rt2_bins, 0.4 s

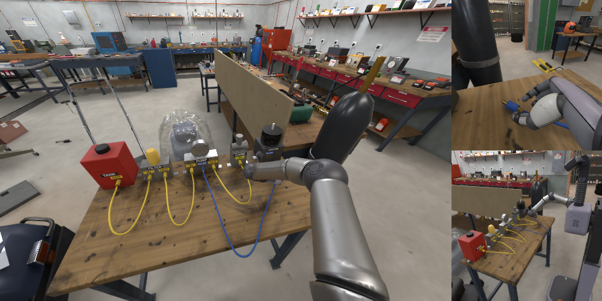R 564 -378 37, 55 -47 -68, -66 -75 -2, 14, tips 13 20 104, 13 58 105, 5 36 62, -8 34 55. Base. Camera 135 -21 614, 75 -17 -64, -22 -98 0

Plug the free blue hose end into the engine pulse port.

0 131 124 117 128 128 128 211 128 128 128 128 128 128 128 128 128 128 128 128 128 128 128
